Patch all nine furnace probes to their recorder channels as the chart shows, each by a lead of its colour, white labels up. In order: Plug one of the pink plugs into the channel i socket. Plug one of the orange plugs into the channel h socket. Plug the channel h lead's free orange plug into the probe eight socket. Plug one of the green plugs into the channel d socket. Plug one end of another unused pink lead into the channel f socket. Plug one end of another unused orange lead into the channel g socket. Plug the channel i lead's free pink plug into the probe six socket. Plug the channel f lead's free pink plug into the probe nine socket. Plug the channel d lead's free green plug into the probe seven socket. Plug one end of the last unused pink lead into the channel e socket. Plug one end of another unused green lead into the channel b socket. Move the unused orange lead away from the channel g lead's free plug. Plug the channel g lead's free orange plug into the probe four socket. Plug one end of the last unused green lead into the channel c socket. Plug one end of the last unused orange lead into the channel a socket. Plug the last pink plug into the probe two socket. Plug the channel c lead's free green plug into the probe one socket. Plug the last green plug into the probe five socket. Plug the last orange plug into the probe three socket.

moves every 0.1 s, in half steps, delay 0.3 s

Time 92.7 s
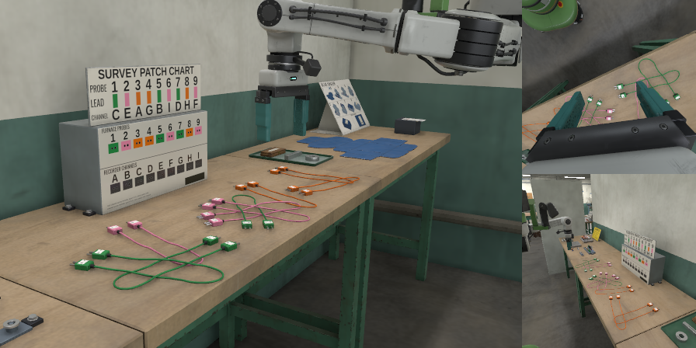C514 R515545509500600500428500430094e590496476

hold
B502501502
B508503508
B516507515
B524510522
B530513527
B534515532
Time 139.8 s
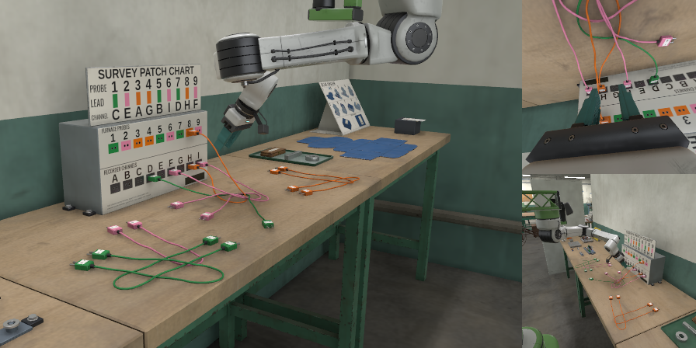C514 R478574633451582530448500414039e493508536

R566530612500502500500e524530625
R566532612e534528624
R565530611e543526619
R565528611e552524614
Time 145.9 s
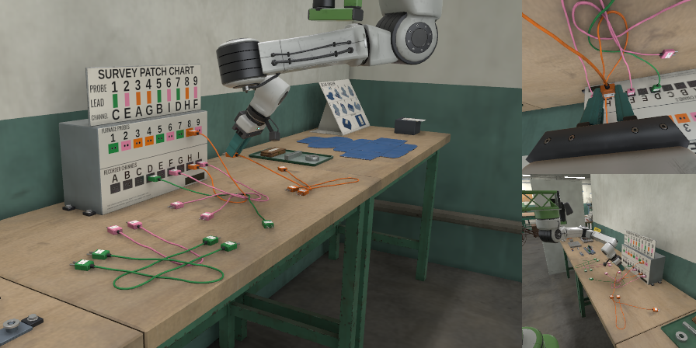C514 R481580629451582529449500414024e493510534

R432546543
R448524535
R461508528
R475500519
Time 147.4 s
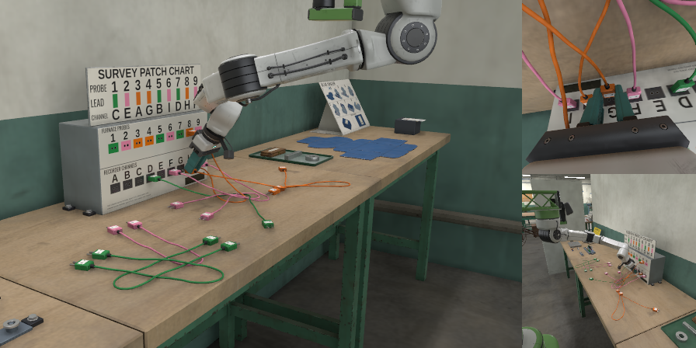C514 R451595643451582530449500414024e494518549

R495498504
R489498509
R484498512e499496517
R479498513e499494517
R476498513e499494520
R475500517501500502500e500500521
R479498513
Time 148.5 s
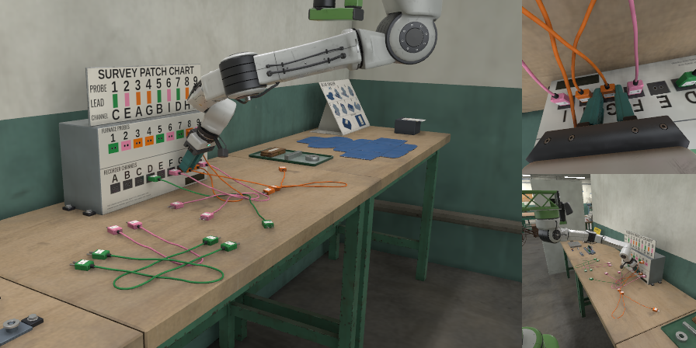C514 R446594646451582529449500414024e494517554

R503498500
R504498499
R504498499
hold
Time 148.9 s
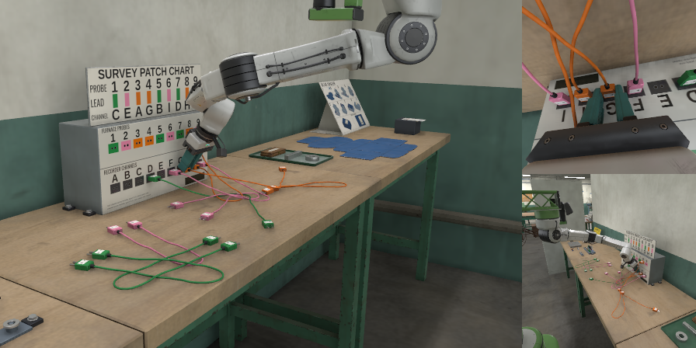C514 R446594646451582529449500414024e493517554

hold
R504498499500500500510
hold
hold
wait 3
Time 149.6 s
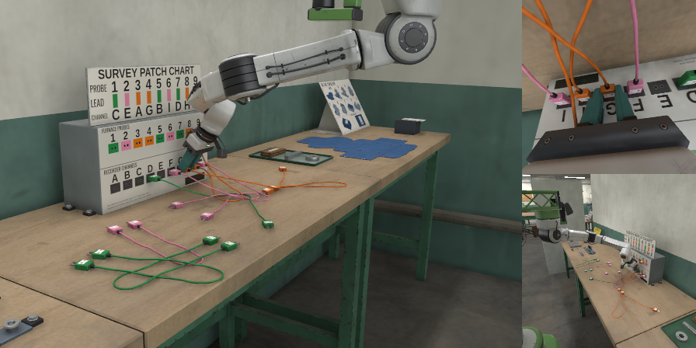C514 R446594646450581530449500414024e494518553

hold
hold
R512490492
R534474478
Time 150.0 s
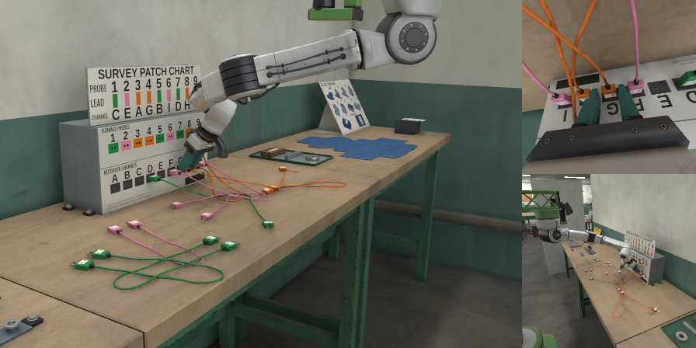C514 R446594646450581530449500414034e494518553

R547464454500484500500e496478456
R550468430500456500500e497482463
R540480418499434498500e500496479
R524494415499422498500e503512497
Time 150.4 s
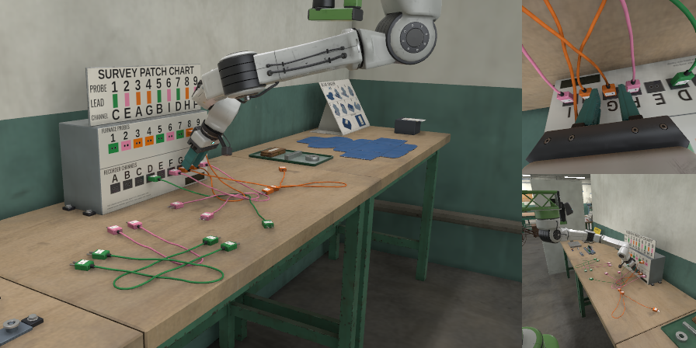C514 R452590641449581528453500412034e493515547

R513504417499418498508e505522509
R507512420500416500500e506528516
R504516419498416501500e507530515
R501518419497416500500e509532513
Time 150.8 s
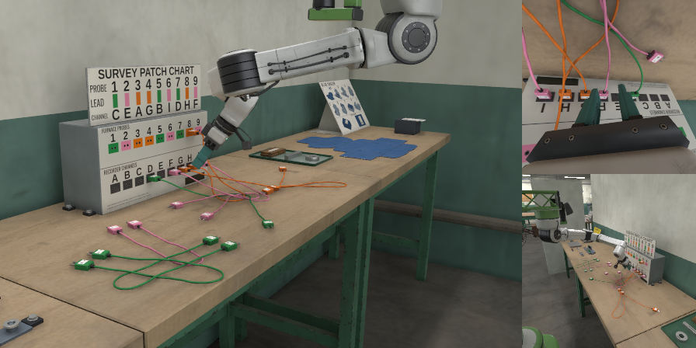C514 R458588626443582503495501400034e493515544

R491522428499420498500e509532516
R471528446500426500500e508530527
R464530468500446500500e507524536
R469534492499474498500e508518533
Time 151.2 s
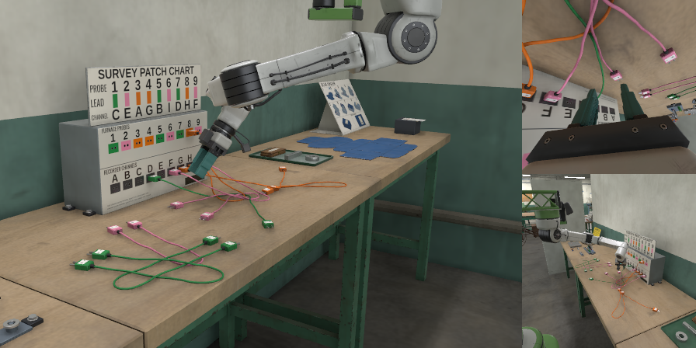C514 R458591609451582470553500415042e495521546

R481528506e504510526
R491518508
hold
R498500501
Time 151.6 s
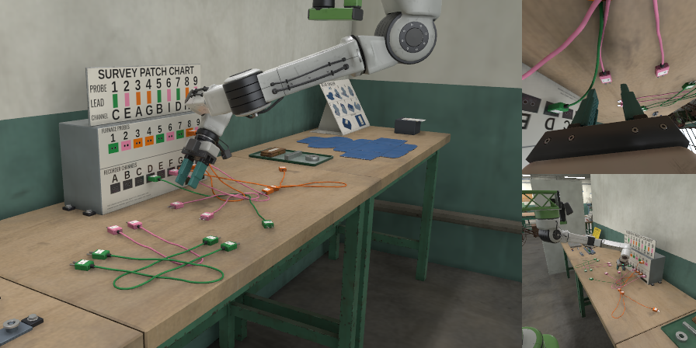C514 R452598604464582456577500437042e496526553

hold
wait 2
R487506485501500502490
R477516470
R479530473
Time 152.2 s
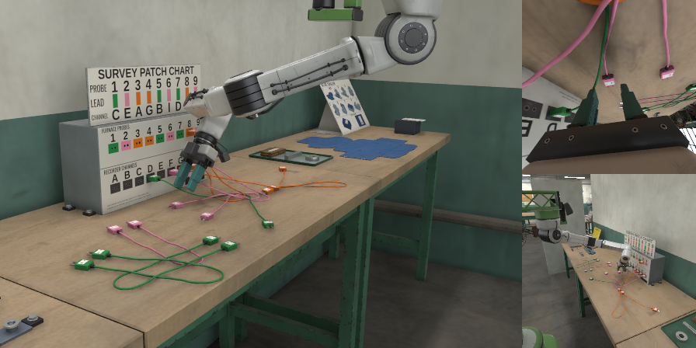C514 R451599605464582456577500436042e497527555

R490540488
R497536497
R500524497
R500512500
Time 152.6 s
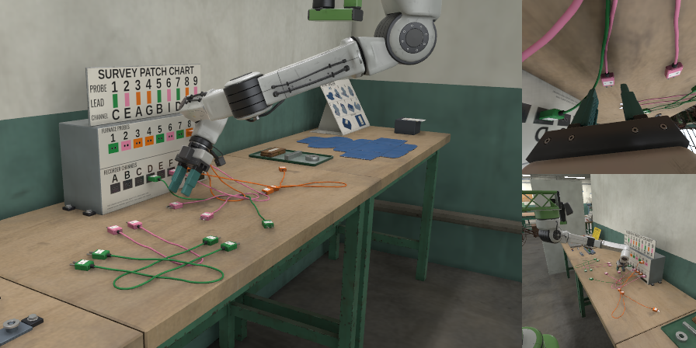C514 R447603600463582456577501436039e497529552

R500508500
hold
R500500500500498500500
hold
